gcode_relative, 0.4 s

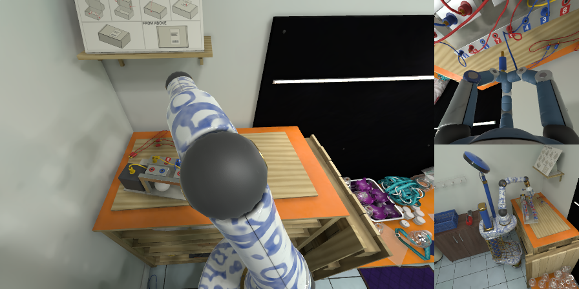R 509 182 1143, 26 -16 -95, 89 41 18, 0, tips 0 -4 134, 7 4 133, -7 4 135. Base. Head -3 46. Camera 21 147 1598, 70 -3 -72, -5 -100 0

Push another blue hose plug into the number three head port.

G91 G1 X62.3 Y-58.4 Z-14.5 A-5.8 B-7.3 C23.0 S0.1
